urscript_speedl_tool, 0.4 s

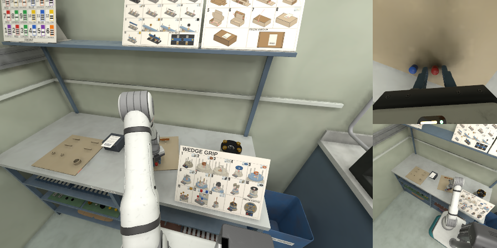R -194 754 612, -4 100 6, 85 0 53, 33. Base. Head -77 36. Camera 780, 0 59 81, 100 0 0

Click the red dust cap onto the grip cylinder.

speedl(in_tool([0.000, 0.000, 0.002, 0.00, 0.00, 0.00]), a=5)
rq_move(235)
set_base([0.000, 0.000, 0.000])
set_head([0.00, 0.00])
